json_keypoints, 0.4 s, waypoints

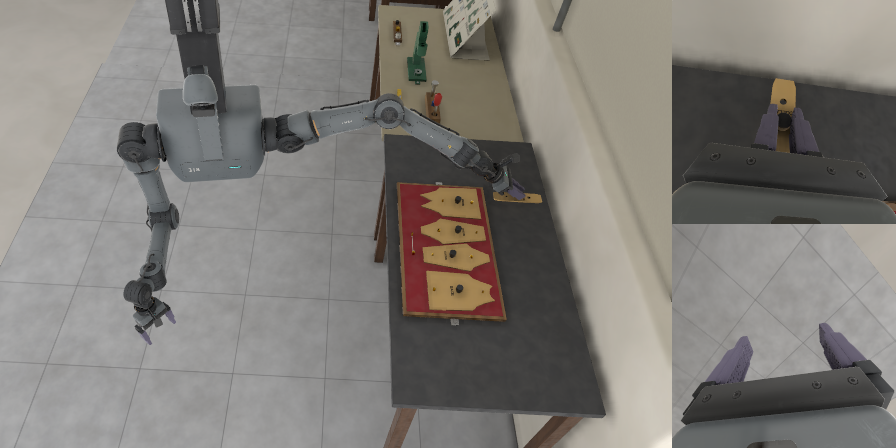R 446 -240 557, 12 15 -98, 68 -74 -3, 94. L 229 1042 886, 19 79 -58, 97 -23 0, 20. Base. Camera 1455 141 2315, -62 13 -77, 14 99 5
{"right": {"points": [431.3, -258.2, 675.1, 407.4, -198.5, 558.9, 484.4, -282.5, 555.8]}, "left": {"points": [206.7, 946.9, 956.4, 248.6, 1037.0, 886.2, 209.3, 1046.3, 886.2]}, "base": [0.0, 0.0, 0.000]}

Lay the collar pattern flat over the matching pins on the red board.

{"right": {"points": [431.4, -258.3, 675.2, 407.6, -198.5, 559.0, 484.6, -282.5, 555.9]}, "left": {"points": [207.3, 858.5, 972.9, 274.9, 929.4, 902.8, 258.9, 941.8, 902.8]}, "base": [0.1, 0.0, 0.000]}
